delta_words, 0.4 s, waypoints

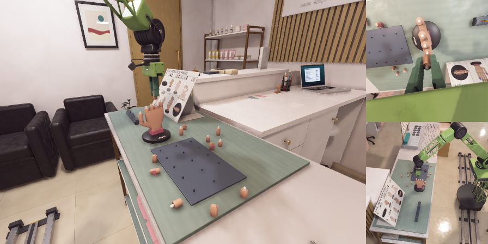R -124 160 698, 0 100 0, -59 0 81, 17. Base. Camera 362, -1 37 93, 100 3 0

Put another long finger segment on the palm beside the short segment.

R down 2 tipaway 0 close 17 B500500500
